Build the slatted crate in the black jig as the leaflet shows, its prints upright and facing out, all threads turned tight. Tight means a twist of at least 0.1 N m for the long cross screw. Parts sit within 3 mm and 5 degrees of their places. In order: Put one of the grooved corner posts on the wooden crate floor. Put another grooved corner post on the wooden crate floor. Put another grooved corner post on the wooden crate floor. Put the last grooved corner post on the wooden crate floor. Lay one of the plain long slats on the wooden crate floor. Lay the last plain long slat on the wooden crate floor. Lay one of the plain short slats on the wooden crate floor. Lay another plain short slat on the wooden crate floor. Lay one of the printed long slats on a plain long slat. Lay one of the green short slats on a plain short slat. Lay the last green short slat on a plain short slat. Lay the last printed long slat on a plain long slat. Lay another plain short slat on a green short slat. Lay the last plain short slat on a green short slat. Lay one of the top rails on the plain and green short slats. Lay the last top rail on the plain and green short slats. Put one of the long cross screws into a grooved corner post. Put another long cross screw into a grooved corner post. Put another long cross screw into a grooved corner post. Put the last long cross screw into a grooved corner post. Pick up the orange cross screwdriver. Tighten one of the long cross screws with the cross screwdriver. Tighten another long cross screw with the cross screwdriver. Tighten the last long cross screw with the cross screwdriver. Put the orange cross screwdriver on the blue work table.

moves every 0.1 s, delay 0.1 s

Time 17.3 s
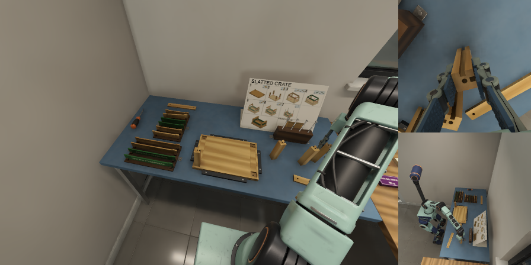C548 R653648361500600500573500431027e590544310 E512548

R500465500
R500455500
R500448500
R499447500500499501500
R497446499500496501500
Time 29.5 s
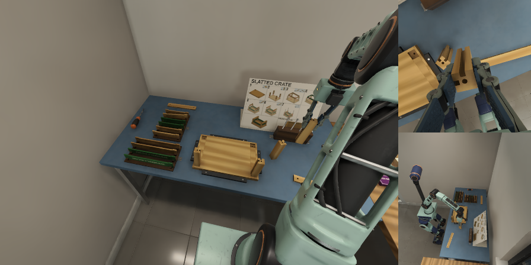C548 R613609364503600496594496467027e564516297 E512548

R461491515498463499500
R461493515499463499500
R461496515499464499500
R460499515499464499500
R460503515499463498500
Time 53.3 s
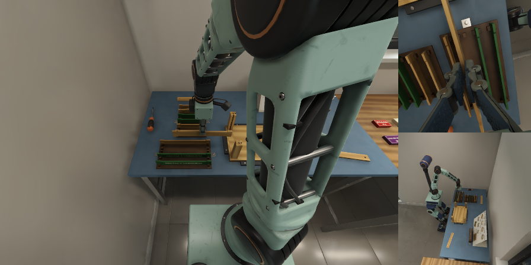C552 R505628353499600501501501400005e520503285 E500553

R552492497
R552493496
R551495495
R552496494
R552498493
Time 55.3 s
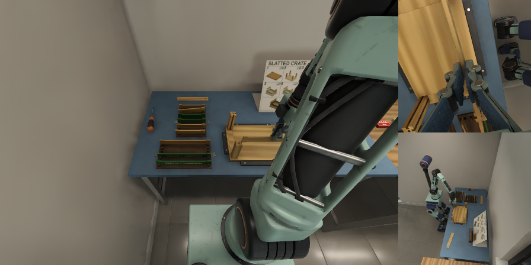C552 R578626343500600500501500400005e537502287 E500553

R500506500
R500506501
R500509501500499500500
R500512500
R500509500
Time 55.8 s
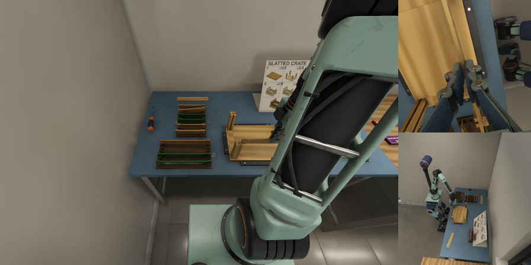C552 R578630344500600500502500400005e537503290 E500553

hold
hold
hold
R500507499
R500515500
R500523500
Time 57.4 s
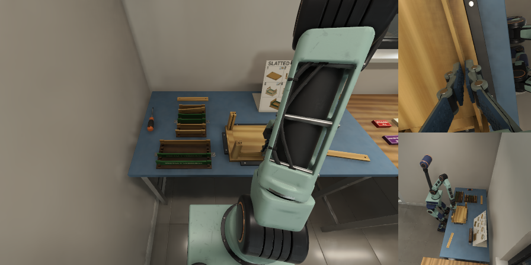C552 R578658344500600500502500400005e544514311 E500553

R500501500500500500514
hold
hold
hold
R500498500
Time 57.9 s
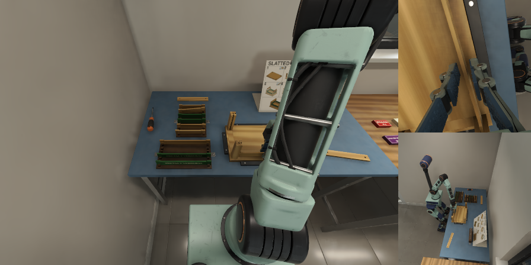C552 R578659344500600500502500400020e544514311 E500553

R500490500
R500480500
R499467500
R499457501500500500503
R494454502
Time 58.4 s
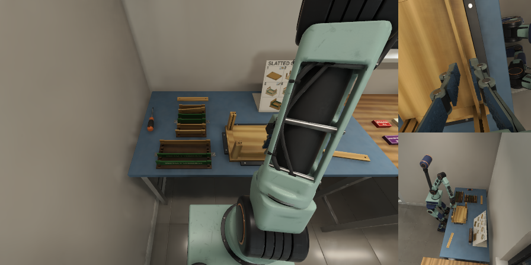C552 R578648344500600500502500400020e541510305 E500553

R486458502
R472468505
R459477508
R452487510
R450494510
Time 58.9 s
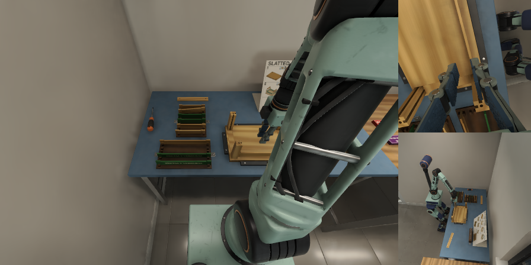C552 R564629346501600501502501400023e534502288 E500553

R449498510
R448500510
R448501510
R449502511
R450503510
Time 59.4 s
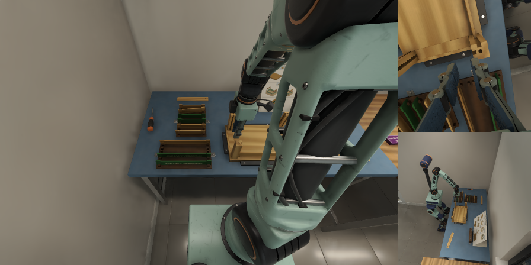C552 R536629352501600500502500400023e528502285 E500553

R449504510
R449504511
R449506511
R450508510
R450510510
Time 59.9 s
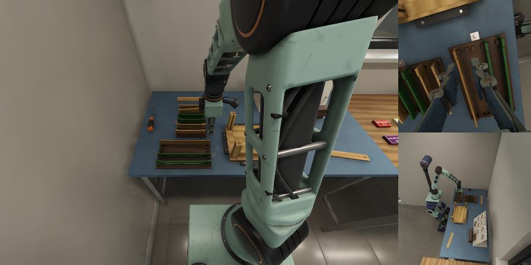C552 R509631357501600500502500400023e518504290 E500553

R451514510
R454518509
R459524508
R466528507
R479527505
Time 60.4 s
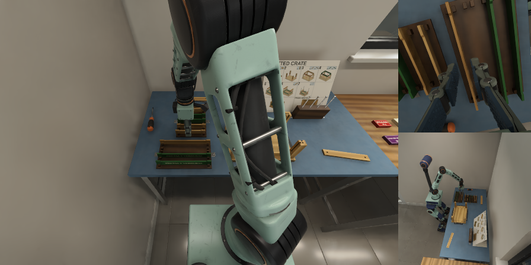C552 R484641362501600500502500400023e505512299 E500553

R491521502
R498511501
hold
hold
hold
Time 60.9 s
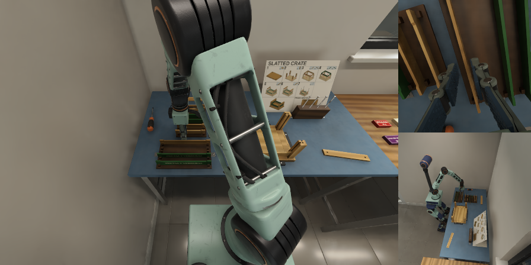C552 R480649363500600500502500400023e500517304 E500553

R500506500
R500514499
R501522499
R501525500
R500522500
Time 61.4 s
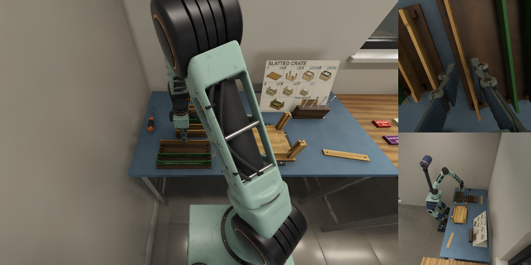C552 R480655362500600500502500400023e498519307 E500553

R500516500
R500507500
R500502500
hold
R500500500500501500477
hold
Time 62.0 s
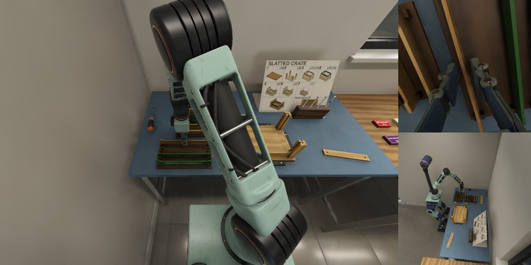C552 R480661362500600500502500400023e497523310 E500553

hold
hold
hold
hold
hold
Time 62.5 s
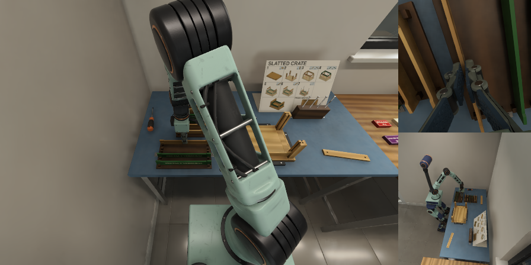C552 R480661362500600500501500400005e496523310 E500553

hold
R500491500
R500480500
R502467500
R506458502
R515455504
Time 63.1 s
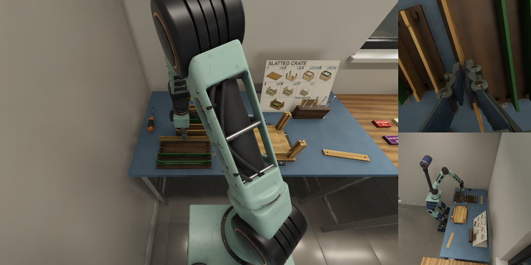C552 R481651363500600500501500400005e499518306 E500553

R526458507
R536464509
R542470511
R546477512
R547483512
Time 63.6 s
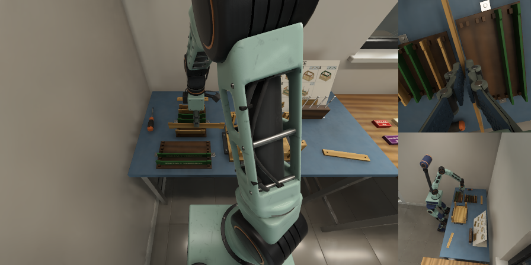C552 R498631367500600500501500400005e510509298 E500553

R549487513
R550489513
R551491514
R550494513
R550496513
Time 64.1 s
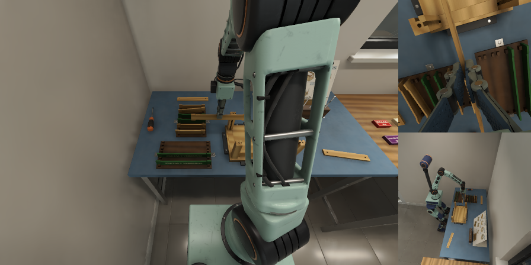C552 R525624374500600500501500400005e520508299 E500553

R550497513
R551497513
R552498514
R551499514
R551500513
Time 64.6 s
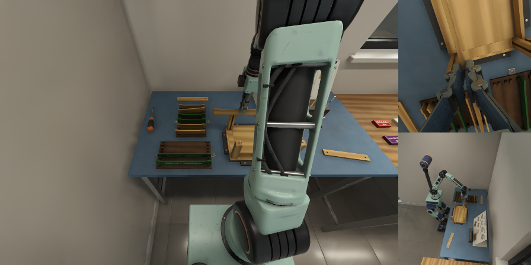C552 R552623382500600500501500400005e528511307 E500553

R550500513501499499500
R547500512
R536501509
R524502506
R511506503
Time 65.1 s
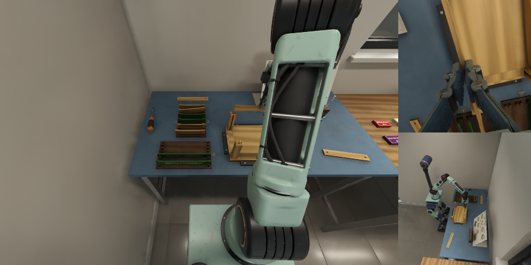C552 R576623388500600500502500400005e538517316 E500553

R503509501
R500507500
hold
hold
R500500500
R500501500
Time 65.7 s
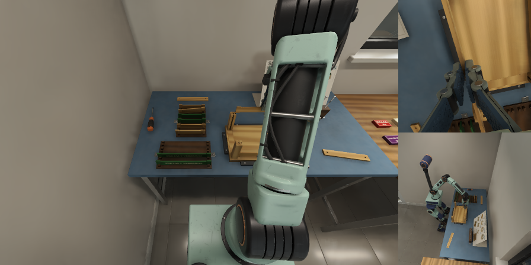C552 R578626388501600500502500400005e539519318 E500553

R500503500
R500506500499500501500
R500506500
R500506500
R500509500
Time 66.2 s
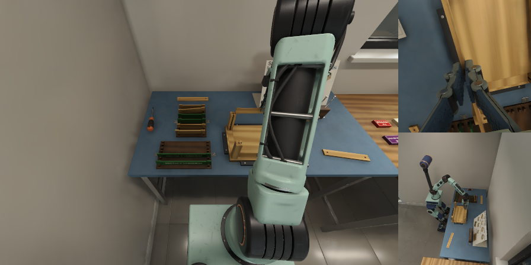C552 R578628388500600499502499400005e540520319 E500553

R500512500
R500509500
hold
hold
hold
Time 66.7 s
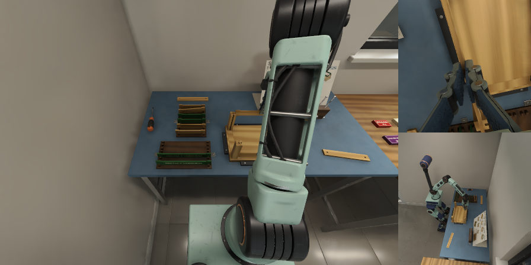C552 R578632388500600500502500400005e540521321 E500553

R500507500
R500516500
R500523500
R500527500
R500529500
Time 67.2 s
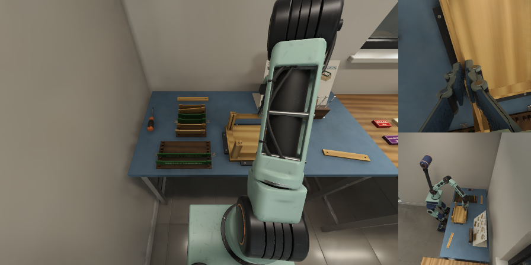C552 R578639388500600499502499400005e541524323 E500553

R500529500
R500529500
R500529500
R500523500
R499517500
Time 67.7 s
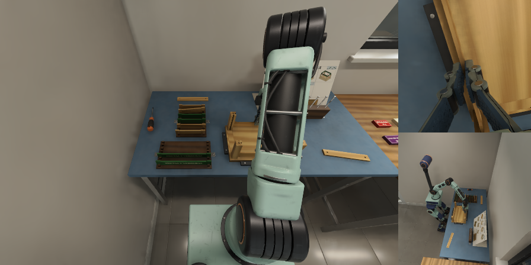C552 R578655388500600499502499400005e542530329 E500553

R500508500
hold
hold
hold
hold
R500501500500500500514
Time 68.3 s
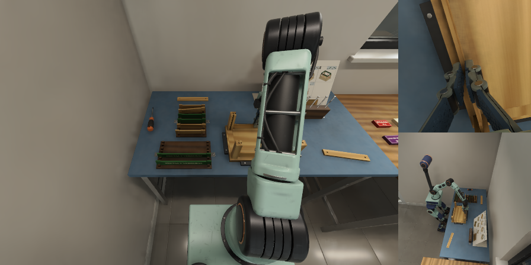C552 R578658388500600500502500400005e543533331 E500553

hold
hold
hold
R500496500
R500487500
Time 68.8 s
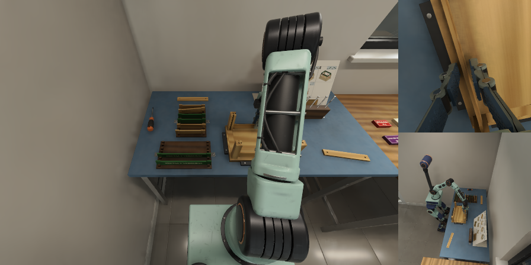C552 R578658388500600500502500400020e543533331 E500553

R500475500
R499462500
R497454500500500500503
R491453499
R481459499
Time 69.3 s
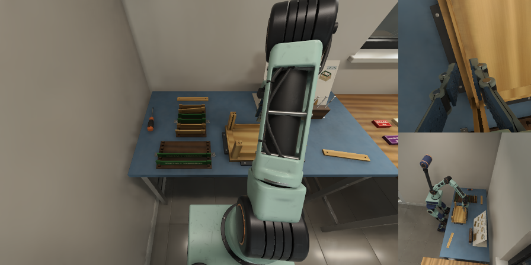C552 R577640388500600500502500400023e541525324 E500553

R466470498
R454482496
R448491495
R447496496
R448500496
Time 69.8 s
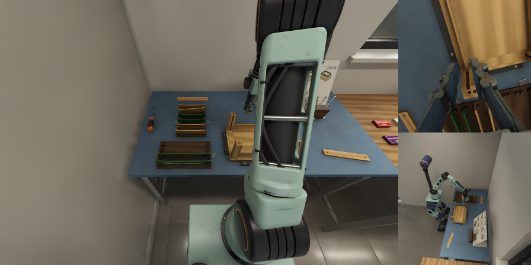C552 R555628386500600500502500400023e531516315 E500553

R448502495
R447502495
R447503496
R447505495
R448507496500500500500
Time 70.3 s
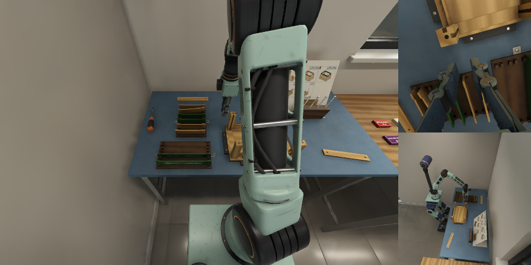C552 R527630384500600500502500400023e520514310 E500553

R449508496
R449511496e476506498
R449515496
R452520496
R460527496
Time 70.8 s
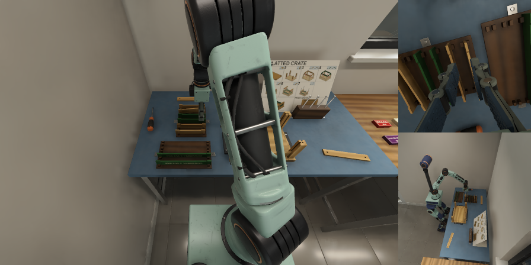C552 R499636381501600500502500400023e508516309 E500553

R469530497
R482526499
R493518500
R499509500
hold
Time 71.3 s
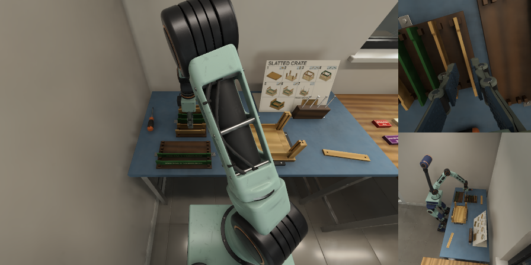C552 R487648380500600500501500400023e500523313 E500553

hold
hold
R499504500503500500500
R498510499506500500500
R497519497507500500500
R497525497507500500500
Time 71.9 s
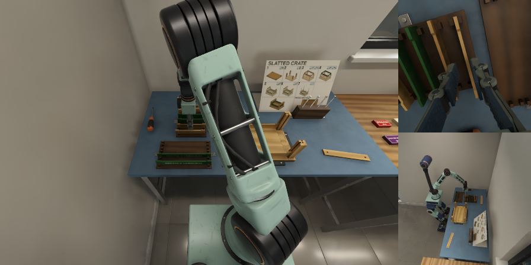C552 R487651380500600504501504400023e499523312 E500553

R498525498
R500518500
R501509500
hold
hold
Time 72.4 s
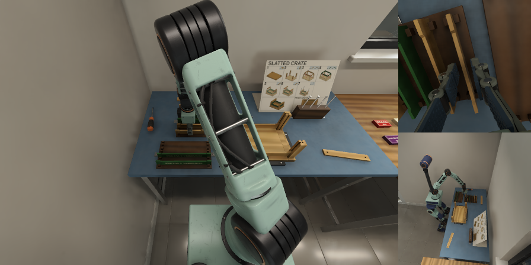C553 R486661379500599510502510401023e496526314 E500553

R500500501501500500477
hold
hold
hold
hold
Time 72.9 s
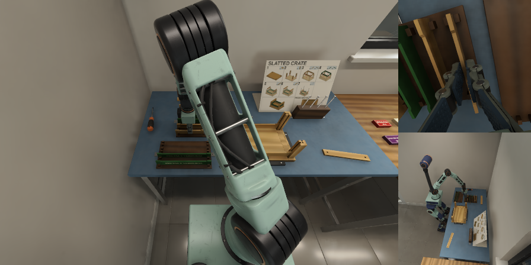C552 R486661379500599511501511401006e496526314 E500553

hold
hold
hold
R500491500
R500481500
R501468499499498500500
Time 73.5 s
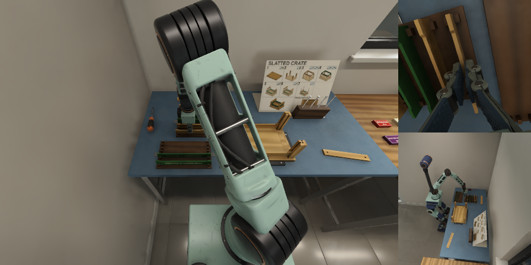C553 R486660379500599511501511401005e497525313 E500553

R502458499499494500500
R507453498499485500500
R513453496498476500500
R522457494497470499500
R528462493497466499500
